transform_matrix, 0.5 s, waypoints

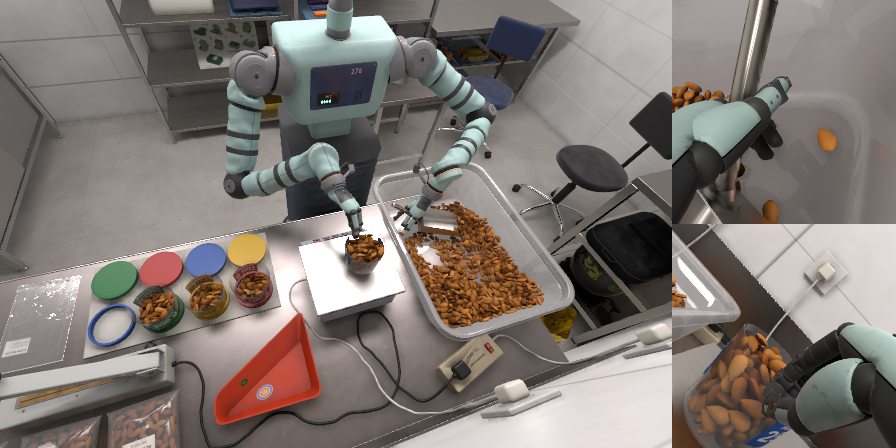R 451 -72 180, 49 9 -87, 86 15 50, 0, tips 12 37 103, 17 47 105, 4 50 104. L 356 173 21, -26 -2 -96, -71 68 18, 0, tips 54 -80 67, 19 -68 88, 4 -71 93. Base. Camera 836 -293 838, -52 23 -82, 30 95 7
right matrix: -0.170 0.855 0.489 0.451 0.985 0.147 0.086 -0.072 0.002 0.497 -0.868 0.180; gripper: 0.000; thumb: 0.012 0.037 0.103; index: 0.017 0.047 0.105; middle: 0.004 0.050 0.104
left matrix: -0.657 -0.707 -0.263 0.356 -0.728 0.685 -0.021 0.173 0.195 0.178 -0.965 0.021; gripper: 0.000; thumb: 0.054 -0.080 0.067; index: 0.019 -0.068 0.088; middle: 0.004 -0.071 0.093
base: 0.000 0.000 0.000

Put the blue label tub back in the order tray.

right matrix: -0.145 0.855 0.498 0.456 0.989 0.128 0.067 -0.094 -0.006 0.502 -0.865 0.211; thumb: 0.015 0.053 0.096; index: 0.017 0.034 0.100; middle: 0.004 0.045 0.101
left matrix: -0.652 -0.710 -0.265 0.356 -0.731 0.682 -0.027 0.173 0.200 0.176 -0.964 0.021; thumb: 0.043 -0.087 0.064; index: 0.019 -0.067 0.088; middle: 0.005 -0.071 0.094
